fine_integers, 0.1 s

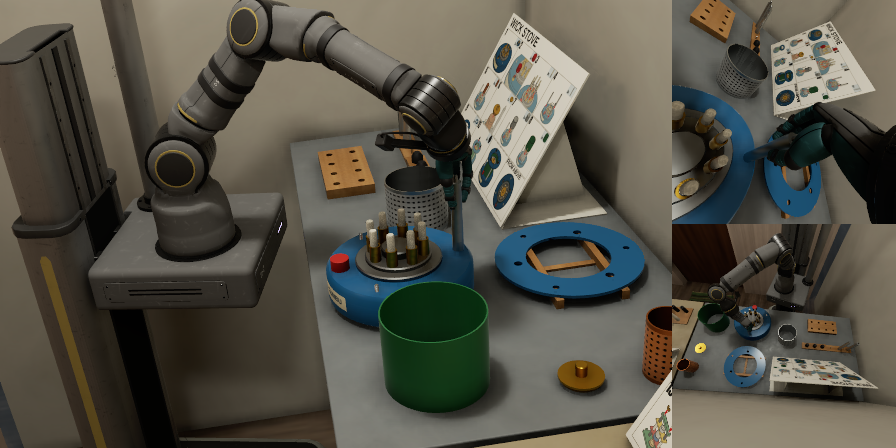R 507 -72 151, 1 0 -100, 35 94 0, 13, tips 13 26 105, 20 51 106, 5 51 105. Base. Camera 541 -1245 734, -17 87 -46, 99 13 -10
50704,-7247,15091,5544,30864,-45,1283,1291,2556,10455,2018,5092,10578,542,5106,10543,0,0,0

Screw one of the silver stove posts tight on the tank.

50694,-7249,15059,6502,30687,-52,0,1440,4114,9951,1884,4247,10297,483,4535,10231,-4,7,2
